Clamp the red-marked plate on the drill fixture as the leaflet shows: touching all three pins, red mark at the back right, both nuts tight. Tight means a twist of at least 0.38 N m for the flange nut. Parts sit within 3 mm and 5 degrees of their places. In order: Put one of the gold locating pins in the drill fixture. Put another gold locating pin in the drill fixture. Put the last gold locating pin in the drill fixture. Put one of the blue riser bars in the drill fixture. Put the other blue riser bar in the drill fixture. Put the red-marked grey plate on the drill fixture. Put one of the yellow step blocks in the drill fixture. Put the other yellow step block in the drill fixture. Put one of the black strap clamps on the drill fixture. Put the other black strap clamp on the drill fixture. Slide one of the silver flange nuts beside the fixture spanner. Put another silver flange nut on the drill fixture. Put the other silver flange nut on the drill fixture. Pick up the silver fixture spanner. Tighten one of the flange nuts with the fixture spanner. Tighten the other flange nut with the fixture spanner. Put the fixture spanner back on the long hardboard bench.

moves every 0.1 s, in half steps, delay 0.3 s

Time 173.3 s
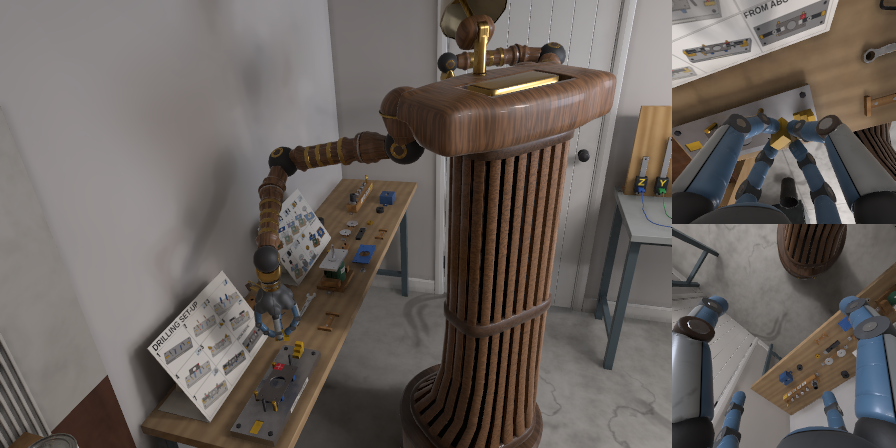C527 R604667773501600500406500533196t500390679i609500679m500609679r391500679e708599772 L429763575500600500486500599019t500519678i522501678m500480679r477501677e440650669

L490496442503476501500
L486498421504468500500
L485498411502462499500e476496414
L483496410502460499500e478494410
L482494413503462501500e484498412
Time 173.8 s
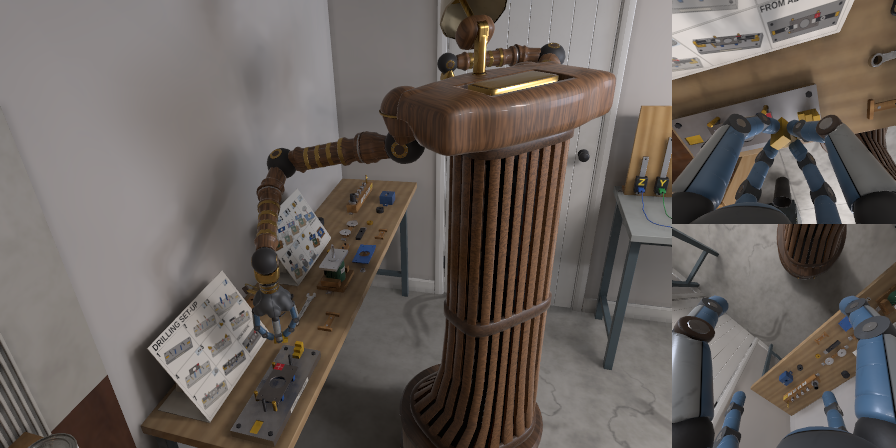C527 R604667774500600500406500533196t500390679i609500679m500609679r391500679e708599773 L427762568500600501474499596019t500519678i522501678m500480679r477501677e436650658

L484494412501462502500t501488493i483496491e489500413
L484494412501462502500e493504409
L485496411502460499500e498504409
L485496411502460499500e502504409
L483496410502462499500e507504409
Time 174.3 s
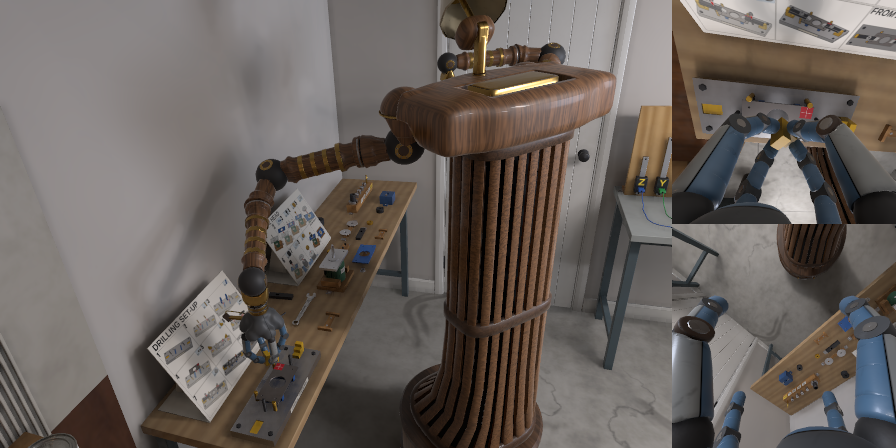C527 R604667773500600500406500533196t500390679i609500679m500609679r391500679e708599772 L422762545501600504443497582019t500519678i522500678m500480679r477501677e433650637

L484498412502462499500e512506410
L484502412502462499500e519512407
L483512414501462502500e526520406
L488546434501470502500e531534421
L494576458500482500500t501488493e534552435
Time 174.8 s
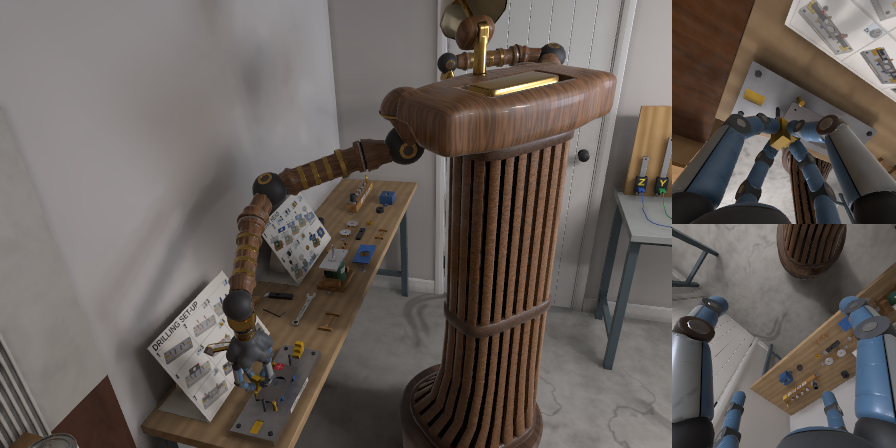C527 R604667773500600500406500533196t500390679i609500679m500609679r391500679e708599773 L417763518501600507414497551019t500519678i522500678m500480679r477501677e436652604

L496580479499492503500t501488493e531554459
L500568496t501488494e523544479
L501538502t501488494e511524494
Lt501488494e501508502
Lt501488493
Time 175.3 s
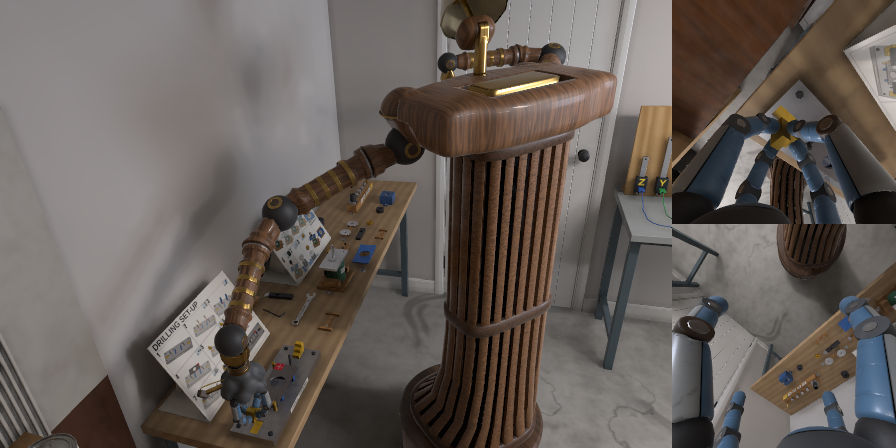C527 R604667773500600500406500533196t500390679i609500679m500609679r391500679e708599773 L414779505501600509406498533019t500519678i522500678m500480679r477501677e445665587

Lt501488493
Lt501488493
Lt501488493
L502498499t501488493
Lt501488493
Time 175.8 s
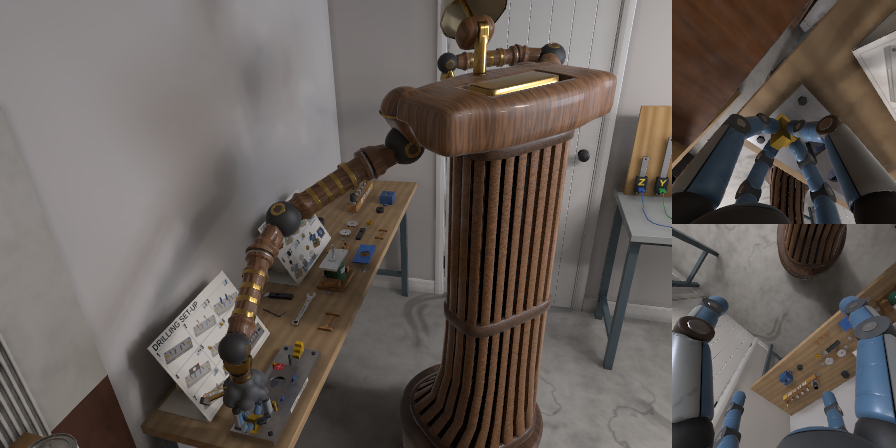C527 R604667773501600500406501533196t500390679i609500679m500609679r391500679e708599773 L414782505500600508406497533019t500519678i522500678m500480679r477501677e445666587

L502500499t501488493
L500506500503502496500t501488493
L499510498t501488493
L501510497t501488493
L504504500t501488493
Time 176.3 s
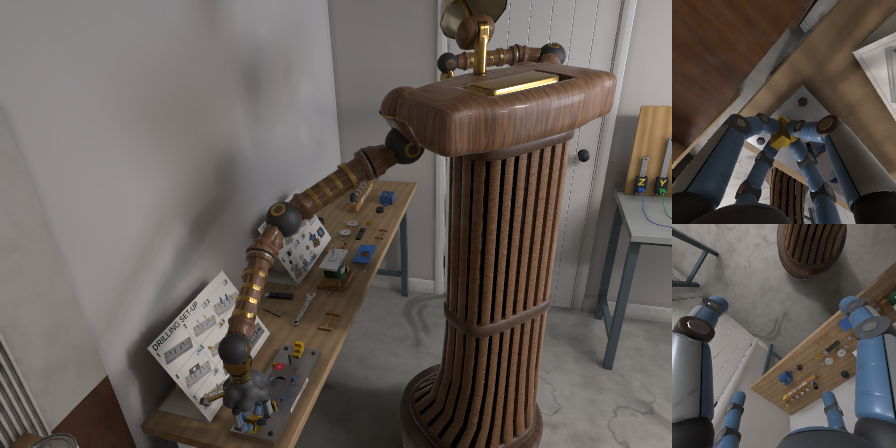C527 R604667773501600500406501533196t500390679i609500679m500609679r391500679e708599773 L414784505501600509406498534019t500519678i522500678m500480679r477501677e446667586

L505500502t501488493m507520488
L505498502t501488493
L507498501502500499500t501488493
L507498501503500496500t501488493
L502500499503500492500t501488493i484496492
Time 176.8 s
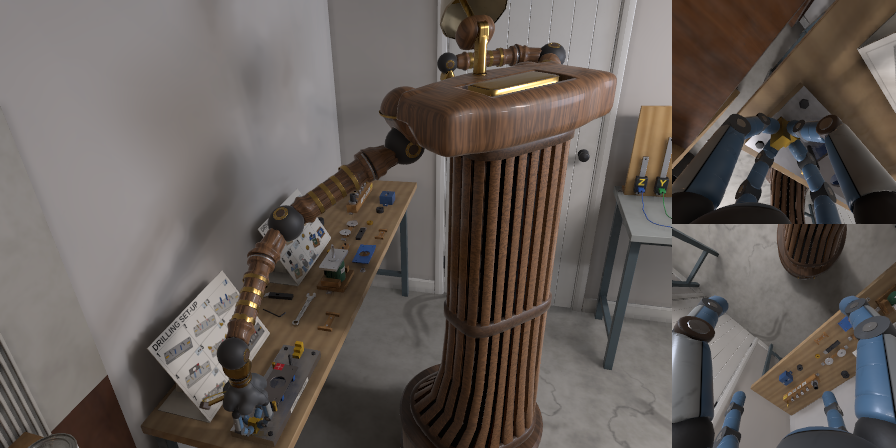C527 R604667773501600500406501533196t500390679i609500679m500609679r391500679e708599773 L414786505501600509406498534019t500519678i522500678m500480679r477501677e447668585

L499502498503500489500t501488493i485496492
L499502498505500488500t501488493i484496491
L499502498504500491500t502488494i482496491
L499500498t502488493i483496491
L500498500502500499500t502488493
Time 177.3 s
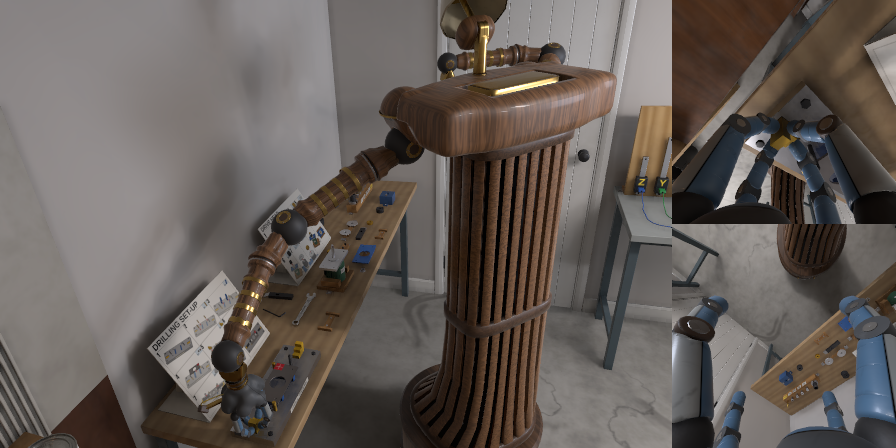C527 R604667773501600500406501533196t500390679i609500679m500609679r391500679e708599773 L414787505510599512406505534019t500519678i523500678m500481679r477501677e451671579

Lt502488493
Lt502488493i484496492
Lt502488494
Lt502488494
Lt501494497i492498496m503510495r502501499
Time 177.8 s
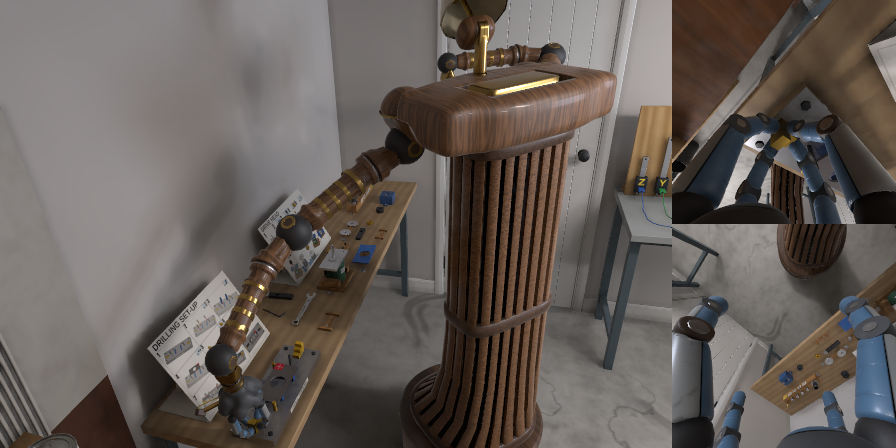C527 R604667773501600500406501533196t500390679i609500679m500609679r391500679e708599773 L414787505512598513406506534019t500519678i522500678m500480679r477501677e453672576

L502500499t500500499i499500500m500501500r501500500
Lt500501500i501500500m500499500r499500500
Lt500502500i502500500m501499500r498500500
Lt500502500i502500500m501498500r498500500
Lt500503500i503500500m500498500r497500500
Lt500506500i506500500m500491499r494500501
Lt500506500i504500500m500493499r492500501
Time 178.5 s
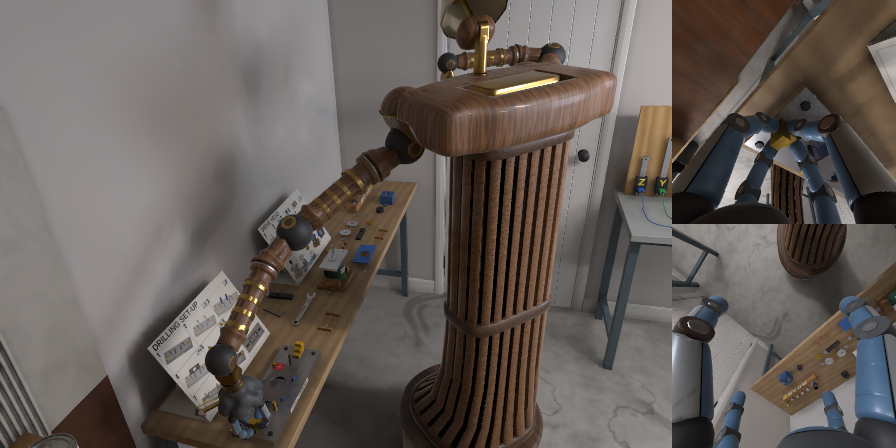C527 R604667773501600500406501533196t500390679i609500679m500609679r391500679e708599773 L414787505512598513406506534024t500522678i525500678m500478680r475500677e453672576

Lr492500502
hold
Lr500500501
Lr503500500
hold
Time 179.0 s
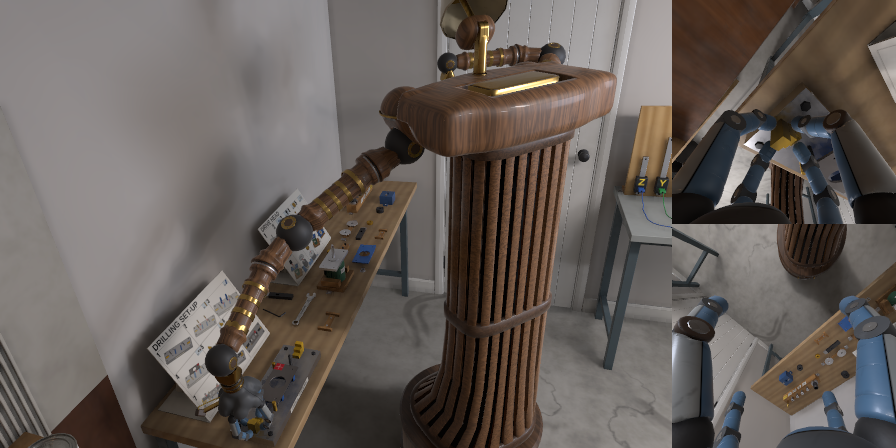C527 R604667773501600500406501533196t500390679i609500679m500609679r391500679e708599773 L414787505512598513406506534038t500528678i529500678m500471679r467500678e453672576

L504496498r504500500
hold
L504498498
hold
hold
L502468499t500507500i506500500m500494500r495499499
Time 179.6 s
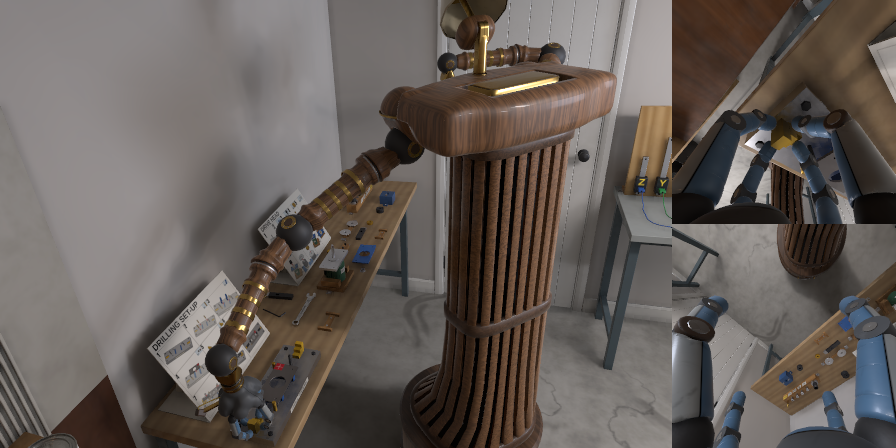C527 R604667773501600500406501533196t500390679i609500679m500609679r391500679e708599773 L414787505512598513406506534039t500529678i529500678m500470679r469500679e453672576

L503434501t500509500i508500500m500492500r492499499e462456535
L501412511r493500500e452440552
L506406524500502500500e451438566
L508422554498506501500e447450588
L511446582498510501500e451460611
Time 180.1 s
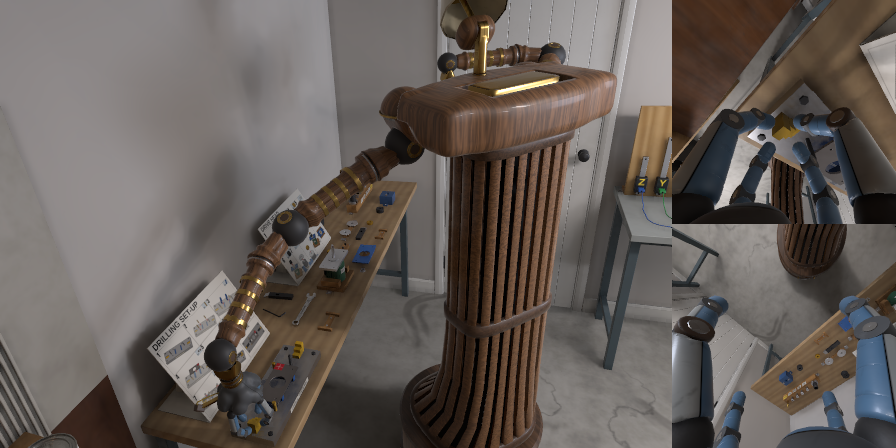C527 R604667773501600500406501533196t500390679i609500679m500609679r391500679e708599773 L414780505511599513406506534048t500534678i533500678m500466679r466500678e449667580

L512468597500512500500e463472616
L513482604500512500500e473480613
L511490605498512501500e481484616
L514490605498512501500e488484616
L514490605499512503500e495484613
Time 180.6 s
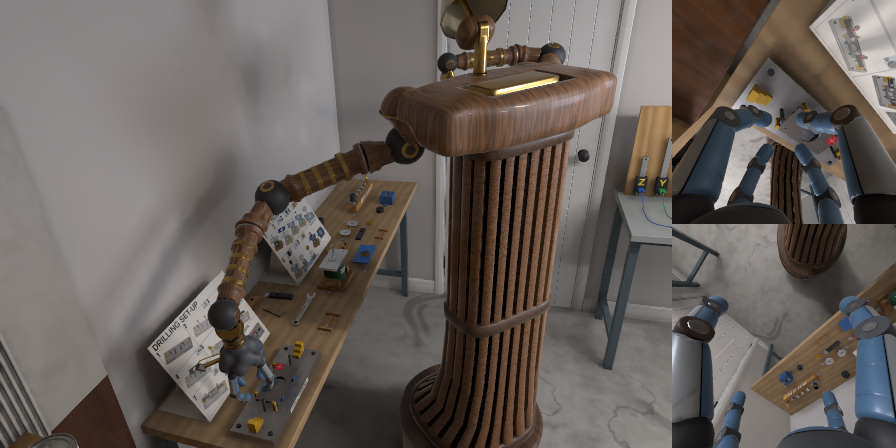C527 R604667773501600500406501533196t500390679i609500679m500609679r391500679e708599773 L416763522509599511408504540055t500537678i537500679m500463679r463500679e435654606

L514490605501512502500e502484609
L514490605500512500500e509484608
L513490604498512501500e514484605
L513490604498512501500e519484603
L513492604499512503500e525484600
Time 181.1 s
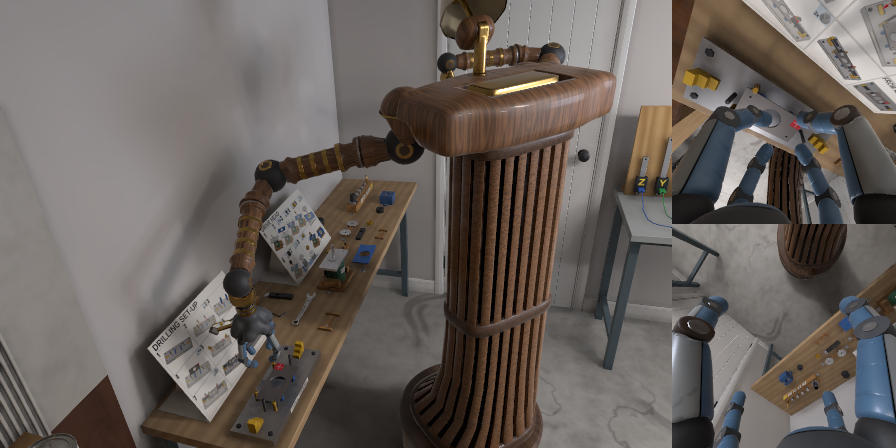C527 R604667773501600500406501533196t500390679i609500679m500609679r391500679e708599773 L418761551507599508413502550055t500538678i537500679m500463679r463500679e432649638

L510494603499512503500e531482603
L506498603498512501500e536484601
L503504602498512501500e541492592
L497508603499512503500e544494585
L494514602499512503500e548494583
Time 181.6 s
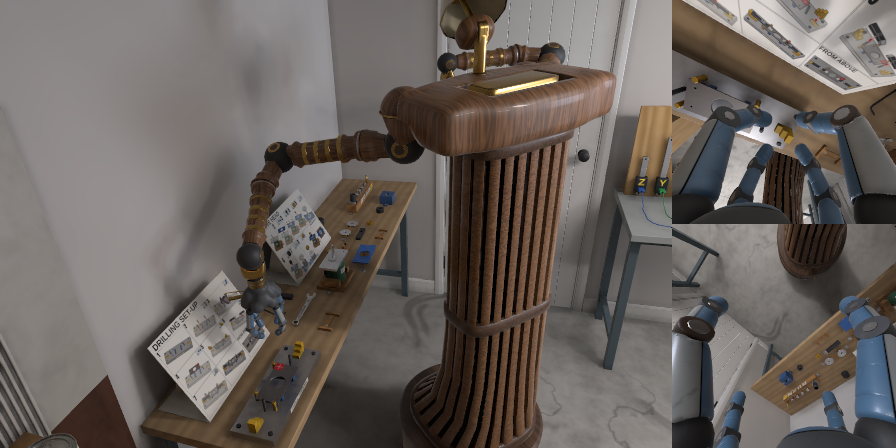C527 R604667773501600500406501533196t500390679i609500679m500609679r391500679e708599772 L421759583505600504421501561055t500538678i537500679m500463679r463500679e440643673

L492516601498512501500e550496580
L490516602498512501500e553496576
L489516600497512504500e556496573
L492518601497512504500e557498567
L492516601498512501500e556500561
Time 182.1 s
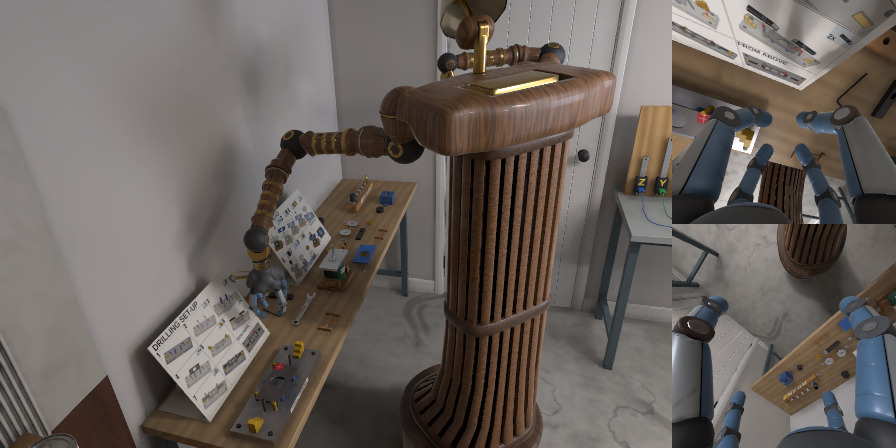C527 R604667773501600500406501533196t500390679i609500679m500609679r391500679e708599773 L418762612503600502428501570055t500538678i537500679m500463679r463500679e454641696

L489516600498512501500e556502556
L489518600497512504500e556502552
L489518600497512504500e553502545
L489516600499512503500e553504542
L491516599499512503500e551510537
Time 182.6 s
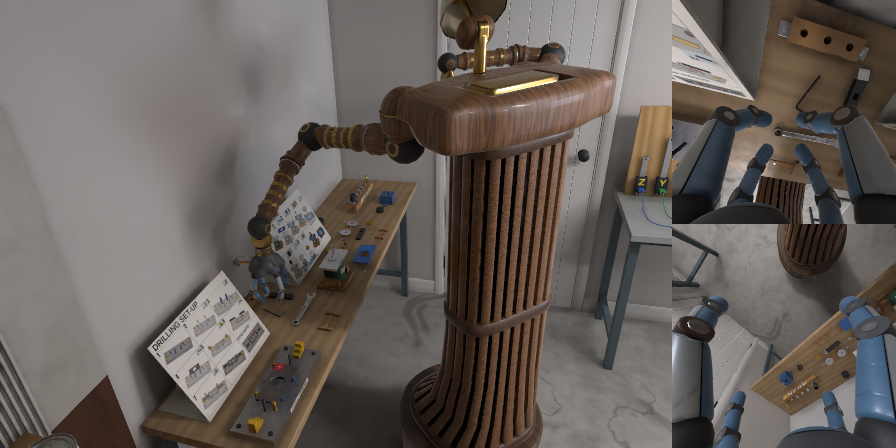C527 R604667773501600500406501533196t500390679i609500679m500609679r391500679e708599772 L415768641501600498437502577055t500538678i537500679m500463679r463500679e469641712

L490516598496512502500e549508533
L490516586496510502500e541506526
L493512569499508503500
L497506538501506502500
hold
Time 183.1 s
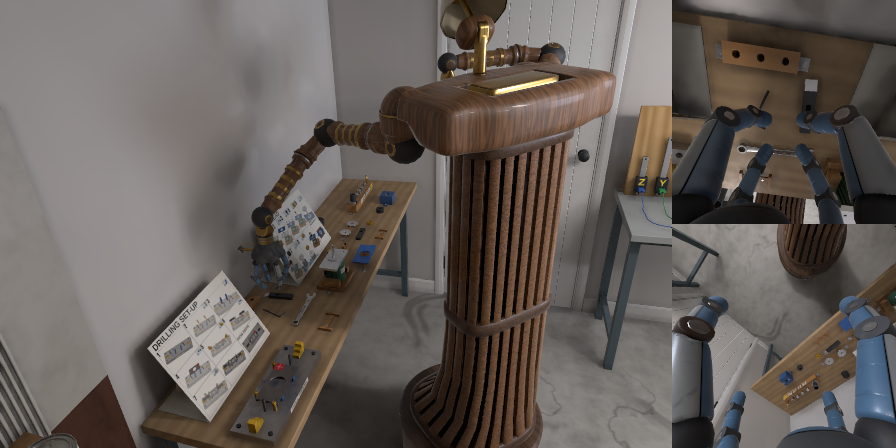C527 R604667774501600500406501533196t500390679i609500679m500609679r391500679e708599772 L411772669499600495446504584055t500538678i537501679m500463679r463500679e482642722

hold
hold
hold
hold
L499498498
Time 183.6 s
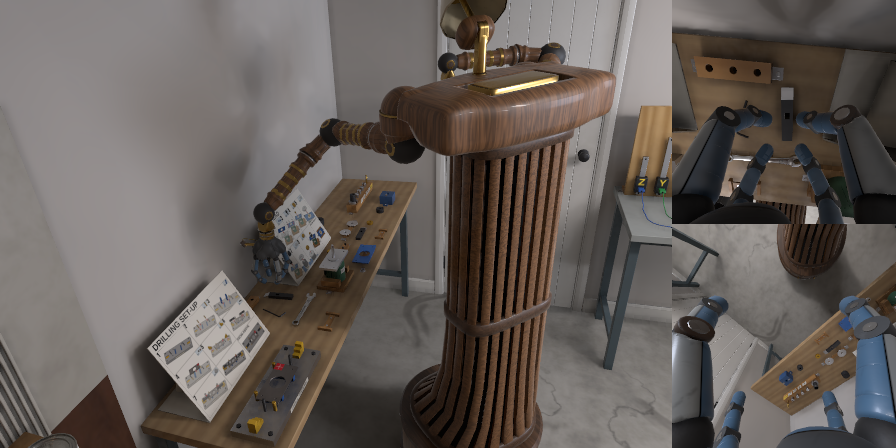C527 R604667773500600500406500533196t500390679i609500679m500609679r391500679e708599772 L410774676498600495449503586055t500538678i537500679m500463679r463500679e484643723

L497500499
L499500498
hold
L501498497
hold
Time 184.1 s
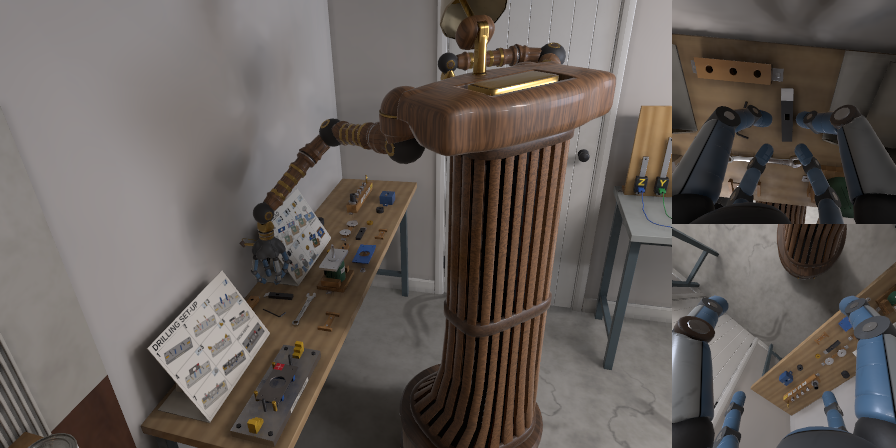C527 R604667774500600500406500533196t500390679i609500679m500609679r391500679e708599772 L410774676498600495449503586055t500538678i537500679m500463679r463500679e484643723

L502510499
L502532499
L502552499
L502566499e493546486
L503564501e495542487
L502550499e495538487
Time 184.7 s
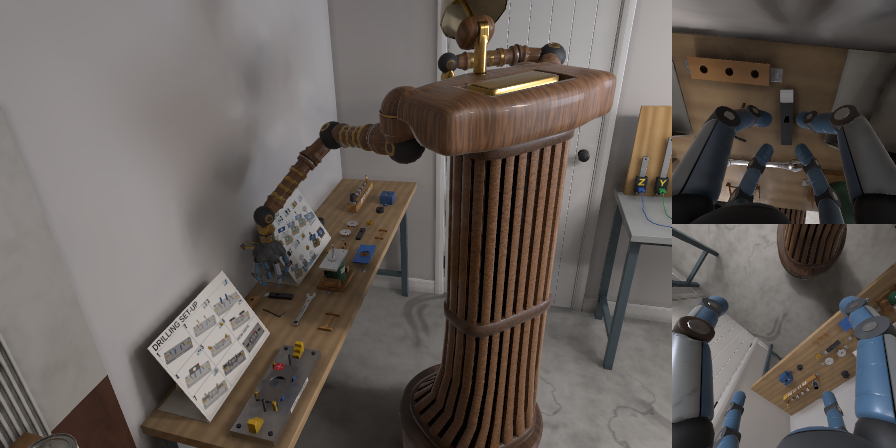C527 R604667773500600500406500533196t500390679i609500679m500609679r391500679e708599772 L410779676498600495449504586055t500538678i537500679m500463679r463500679e484646723

L501536497e497526490
L502528499
L504518498
hold
Lt500500501
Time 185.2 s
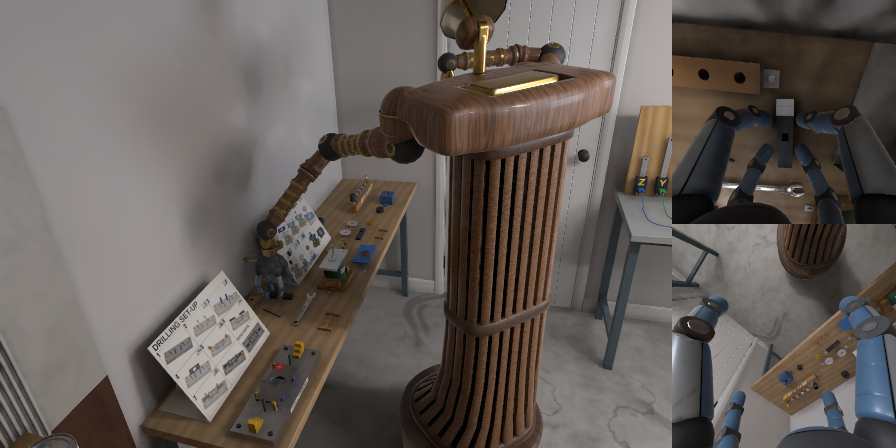C527 R604667773500600500406500533196t500390679i609500679m500609679r391500679e708599772 L410794676499600495449504586055t500538678i537500679m500463679r463500679e482657718

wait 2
Lt500496500i496500500m500505500r504500500
Lt500495500
Lt500495500i496500500m500505500r504500500
Lt500495500i496500500m500505500r504500500
Lt500495500i496500500m500505500r504500500
